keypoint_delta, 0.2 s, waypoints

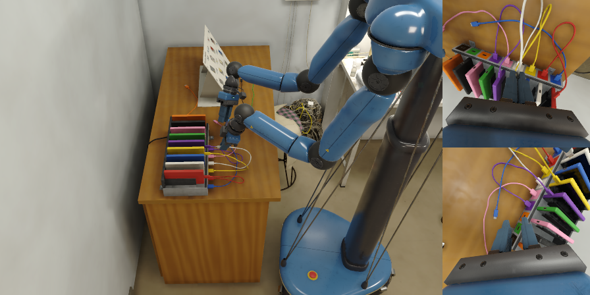R -4 1033 1296, -23 87 -44, -64 -48 -60, 23. L -4 1023 1108, -34 91 22, 1 24 -97, 6. Base. Camera 1915, -1 68 73, 100 1 0

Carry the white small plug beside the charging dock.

R487490494537515557517540570 L482490471498500473498509463 B500500500
